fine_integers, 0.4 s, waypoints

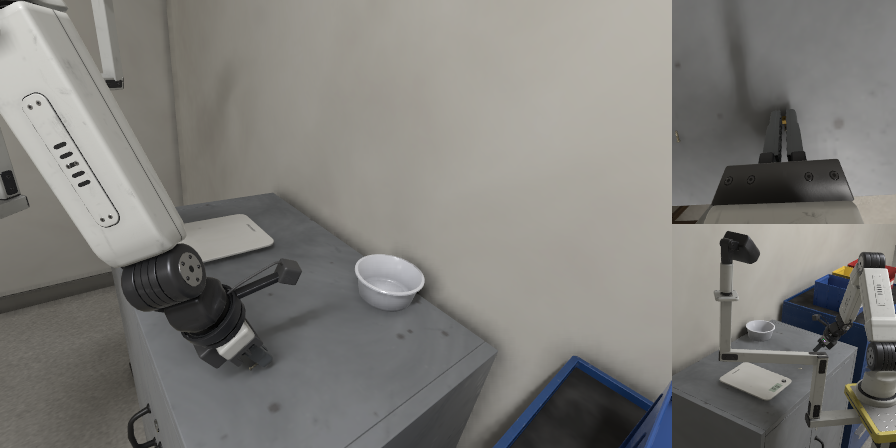R 602 37 23, 39 38 -84, 69 -72 0, 5. Camera 702 -290 389, -6 90 -43, 99 12 11
60183,3651,2342,-26177,-10578,-7747,532

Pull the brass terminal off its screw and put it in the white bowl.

61104,4367,2942,-26177,-10582,-7740,503
